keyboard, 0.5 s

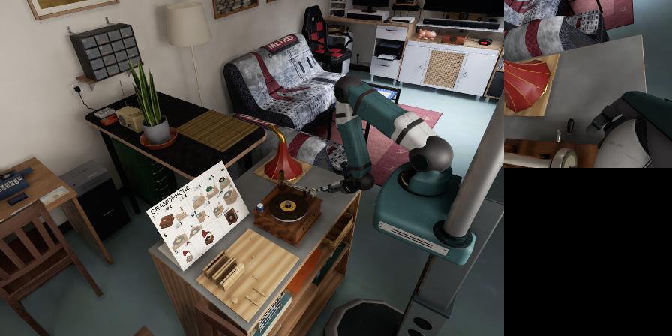R 250 937 1039, -86 44 24, 49 62 61, 41, tips 15 8 124, 15 86 126, 6 43 74. Base. Camera 1107, -4 60 80, 100 7 0

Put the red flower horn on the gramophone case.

> d16 r29 w22 i3 q15 l17 z6 thumb 0 -3 0 index 0 2 0
